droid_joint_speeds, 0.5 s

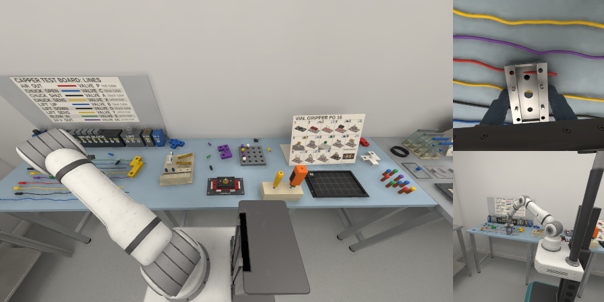R joints 33 57 75 0 48 45, 607 -362 16, 0 0 -100, -98 -21 0, 56. Torso joints 525. Base. Head -90 46. Camera -76 69 738, 0 -70 -72, -100 0 0

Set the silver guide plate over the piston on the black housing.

[0.00, -0.14, 0.04, 0.00, 0.10, -0.11, 0.58, 0.000, 0.000, 0.000, 0.000, 0.00, 0.00]
